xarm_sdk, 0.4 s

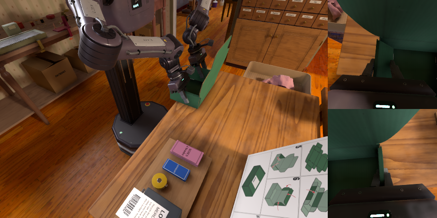R 438 -119 794, 47 -1 -88, -1 -100 1, 9. L 436 93 815, 47 -1 -88, -1 -100 0, 43. Base. Camera 655 -658 1324, -38 58 -72, 86 51 -4
right.set_servo_cartesian([438.1, -119.2, 794.3, 179.5, -28.0, -0.5])
right.set_gripper_position(68)
left.set_servo_cartesian([436.3, 92.8, 815.3, 179.8, -28.2, -0.5])
left.set_gripper_position(335)
base.move(0.0, 0.0, 0.0)

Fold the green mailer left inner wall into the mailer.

right.set_servo_cartesian([438.0, -119.3, 795.2, 180.0, -28.0, -0.7])
right.set_gripper_position(31)
left.set_servo_cartesian([438.1, 94.6, 792.2, 179.7, -27.9, -0.4])
left.set_gripper_position(274)
